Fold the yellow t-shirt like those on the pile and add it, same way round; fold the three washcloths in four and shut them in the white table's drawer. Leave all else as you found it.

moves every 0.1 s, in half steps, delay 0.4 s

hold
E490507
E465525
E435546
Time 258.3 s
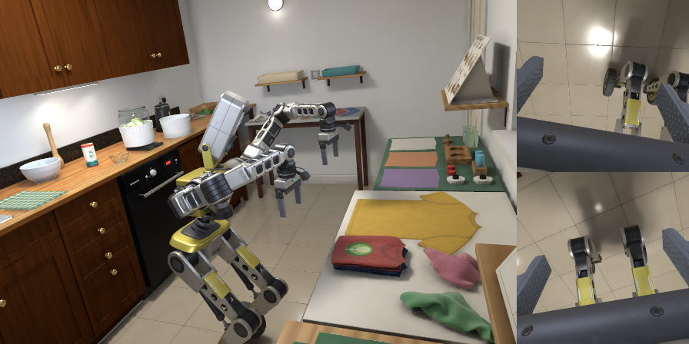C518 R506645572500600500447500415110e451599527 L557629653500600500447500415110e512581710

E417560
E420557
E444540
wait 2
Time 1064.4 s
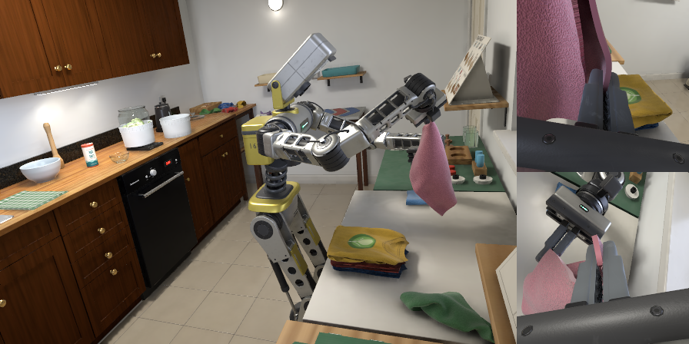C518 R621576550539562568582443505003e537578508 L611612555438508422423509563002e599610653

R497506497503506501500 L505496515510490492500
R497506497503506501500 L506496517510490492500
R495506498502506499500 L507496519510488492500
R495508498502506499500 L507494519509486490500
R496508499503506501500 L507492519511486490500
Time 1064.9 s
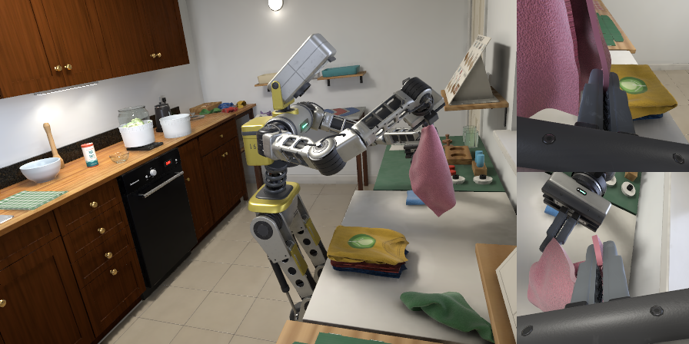C518 R620578549542561567582443499003e535580507 L612611559445517418418511557002e602609663

R497510499503508501500 L507492521511486490500
R497510499503508501500 L508492523511486490500
R496510499504508501500 L509492524513486489500
R494510502504510501500 L511492526513486489500
R494512502504510501500 L511490526514484486500e507460538
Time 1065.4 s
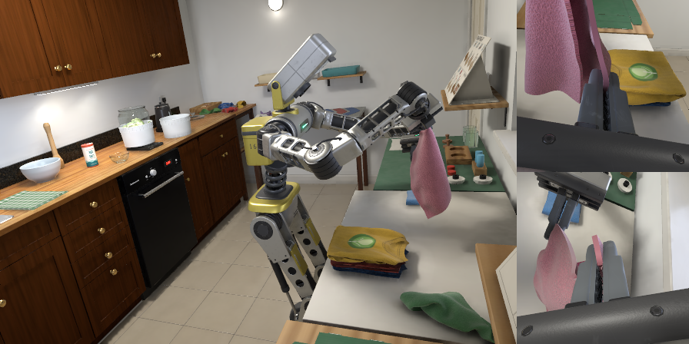C518 R619580549546559566582444494003e531581505 L614609564457530415413513548002e604606673

R497512503504510501500 L511488526514482486500e507452538
R498512505504510501500 L512484528516480486500e505450537
R496516508503510501500 L514482527518480485500
R497518510503512501500 L517480528517480483500
R498518513504512501500 L518478527517480483500
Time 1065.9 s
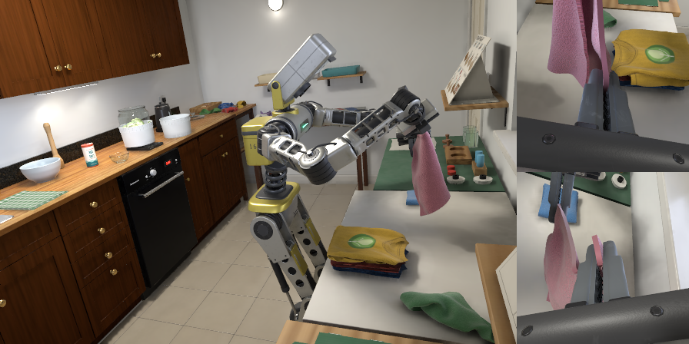C518 R618583549551557564582444485003e527584503 L617607571474544414409518537002e607598683

R498518518504512501500 L519476529518480485500
R498516518504512501500e485502495 L519476529518480485500
R499516520504510501500e485502495 L521474529517480483500
R499516522504510501500e490504497 L521474529517480483500
R499518522504512501500e493506498 L521476529518478485500
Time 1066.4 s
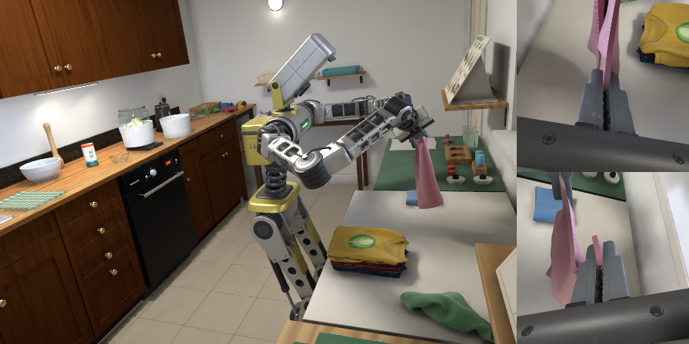C518 R617587552556556561580445476003e523586501 L621602577495558419407526525002e607585691

R501516521504512501500e495500498 L518476527516480486500
R501514521504510501500e497502499 L518478527515480484500
R501512521504510501500 L518480527516480486500
R501512525504510501500 L518480527516482486500
R501514527504510501500 L518482527516482486500
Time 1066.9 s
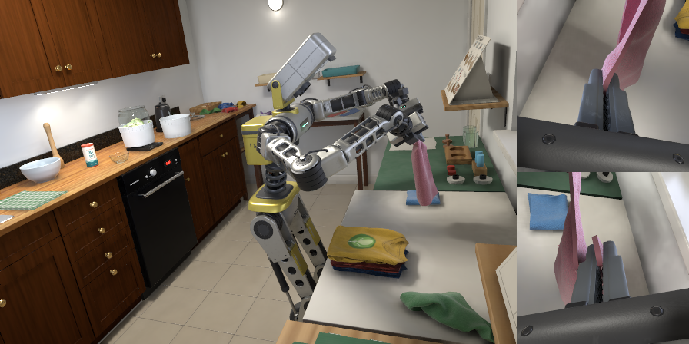C518 R617592557562554557577447466003e520587500 L626596585519570431408537512002e607573693

R501512527503510501500 L518482525514482486500
R504512528502510499500 L518482525514484486500
R504510528502508499500 L518482525514484486500
R505512530503508501500 L518484525512484487500
R505512530503508501500 L519484523510484488500
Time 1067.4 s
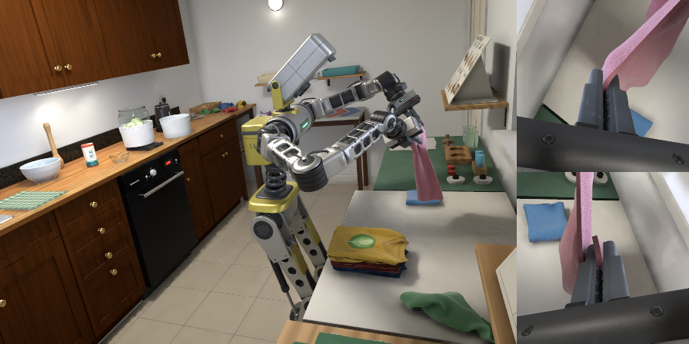C518 R618595564567552553574449456003e521588501 L631590593540575447413548503002e606565692

R505512530501508502500 L516484522511486490500
R504512528501508502500 L516484522511486490500
R503512526501506502500 L516486522511486490500e494478496
R503512526501506504500 L516486520509486490500
R503512526501506504500 L515486518509488490500
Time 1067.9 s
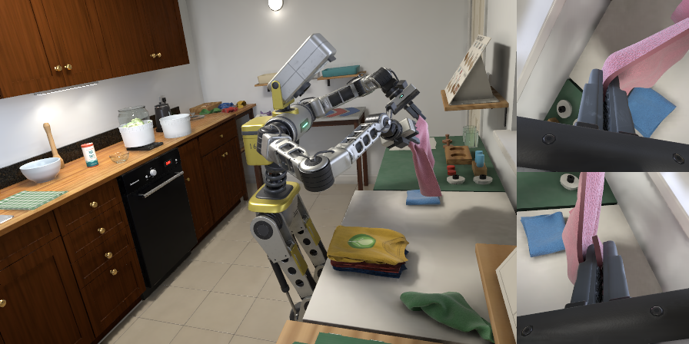C518 R620598574572549549569450448003e525589503 L636586599556575464419559497003e605559690

R503512525501506502500 L515486518509488490500
R502512523501506502500 L515488518507488491500
R502512523 L514486516505490490500
R502510523499504503500 L514486516505490492500
R503512520499506503500e516498509 L514488514505490492500
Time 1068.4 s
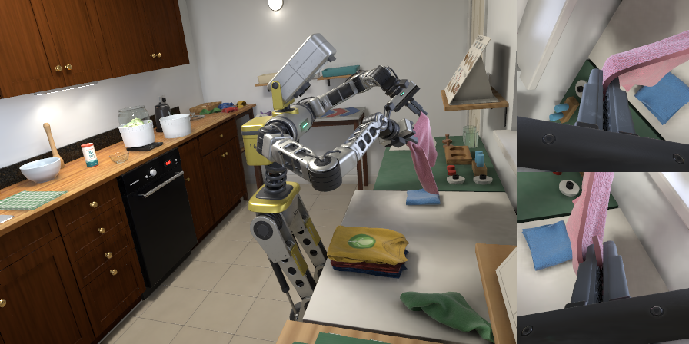C518 R621599582574549546567451443003e532591506 L639583604565573477425566495003e604555688

R500512519e517500513 L514488514505490492500
R500512519499504504500e514504510 L514488514505490492500
R500512519499504504500 L516488514505492492500
R501512515499504503500 L515488512505492492500
R499514509 L510490509502494493500
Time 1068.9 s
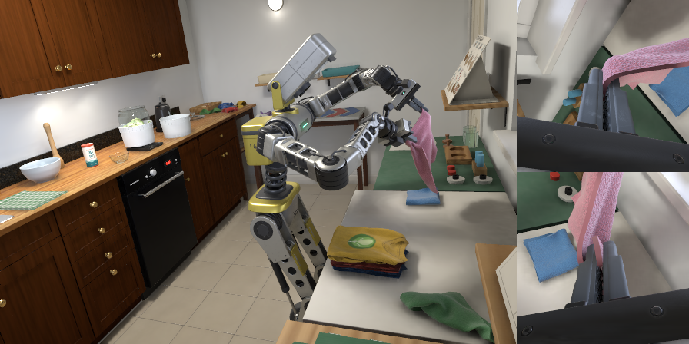C518 R623600589577548543564452440003e537593510 L641581607570570487429570494003e604552686

hold
L508492504
hold
L507492502
hold
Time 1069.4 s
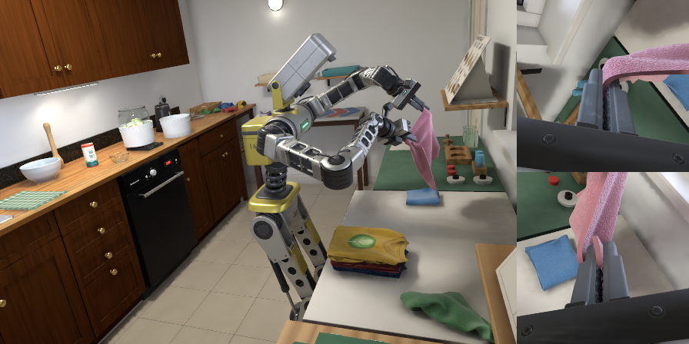C518 R624601593578547542562453437003e541594513 L643580610573568494432573494003e603551685

hold
hold
hold
hold
hold
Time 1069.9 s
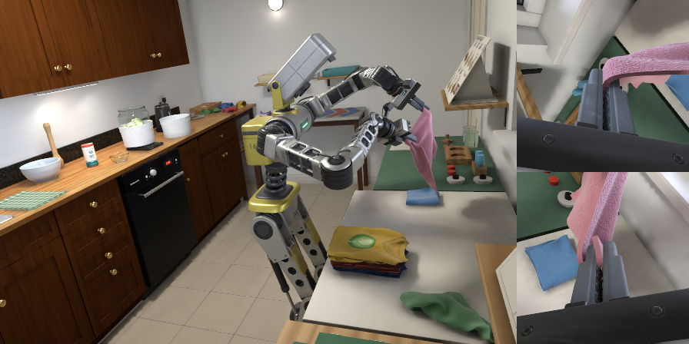C518 R624601593578547542562453437003e541594513 L643580610573568494432573494003e603551685

hold
hold
hold
R500500500500500500500
hold
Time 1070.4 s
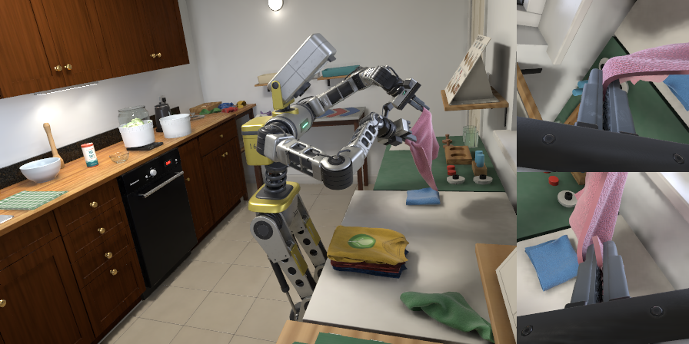C518 R624601593578547542562453437003e541594513 L643580610573568494432573494003e603551685

hold
hold
R497508497499500503527
hold
hold
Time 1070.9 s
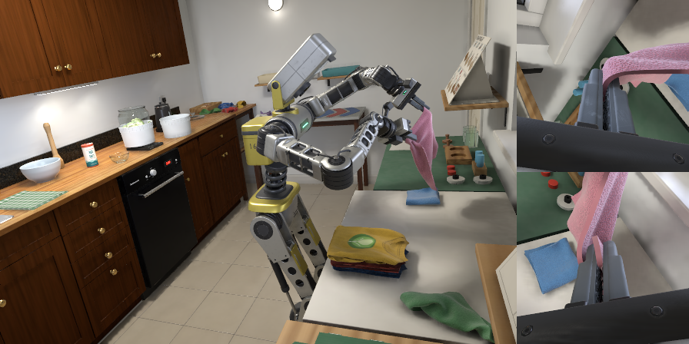C518 R625600593579546542561453437003e541594513 L643579610574567494432573493003e603551685

hold
R500498500498500501520
hold
hold
R490500495499498503500
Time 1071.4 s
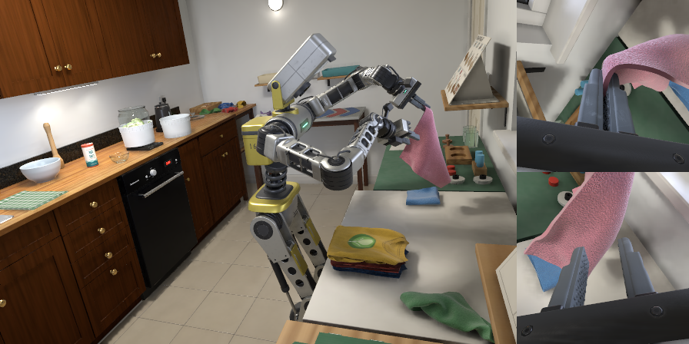C518 R624601593578546542562453437030e541594513 L644579610575566494433574492002e603551685

R474498488498498505500
R463488481
R460478478
R460482478
R463494479
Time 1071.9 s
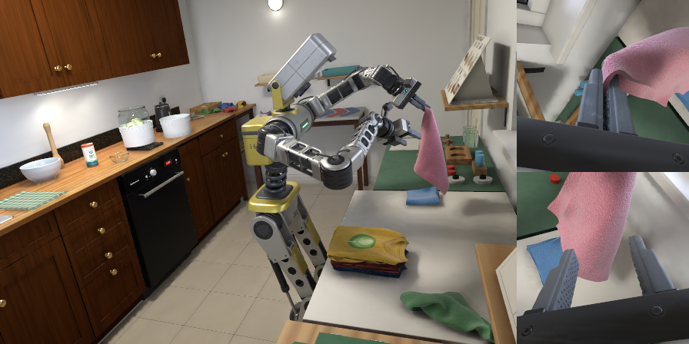C518 R623601592577548542563453438050e541594513 L644579610574567494433574493002e603551685

R476500485
hold
hold
R500500500
hold
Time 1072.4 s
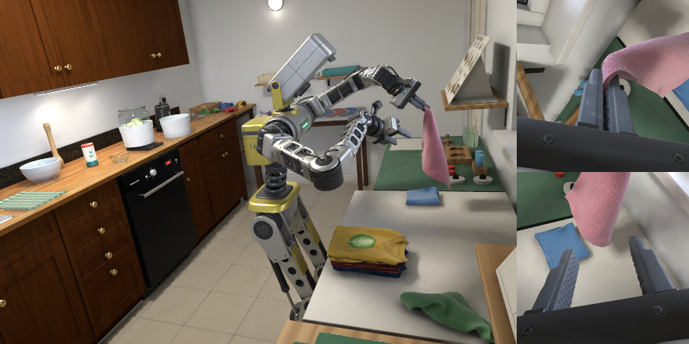C518 R612597587577549541563453438050e533591507 L644579610574567494433574493002e603551685

hold
hold
hold
hold
hold
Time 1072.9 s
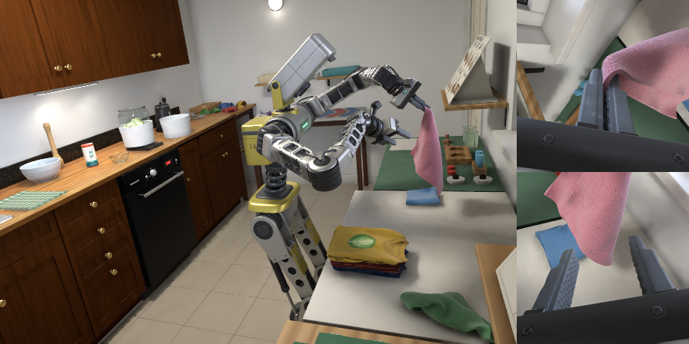C518 R612597586577549542563454438050e531591506 L644579610574567494433574493002e603551685

hold
hold
hold
hold
hold
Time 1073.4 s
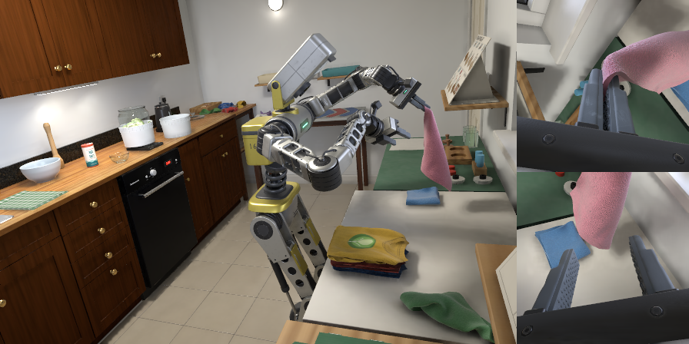C518 R612597586577549541563453438050e531591506 L644579610574567494433574493002e603551685

hold
hold
hold
hold
hold
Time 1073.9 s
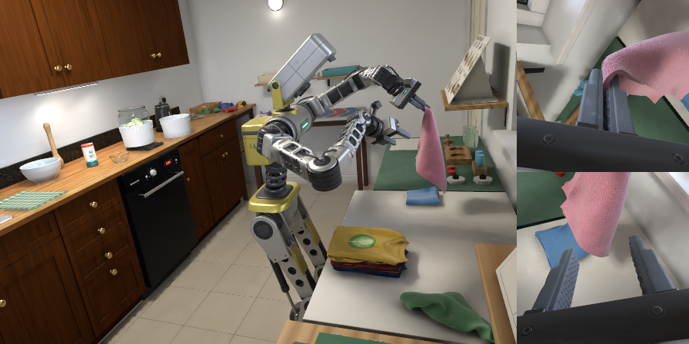C518 R612597586577549541563453438050e531591506 L644579610574567494433574493002e603551685

hold
hold
hold
hold
hold
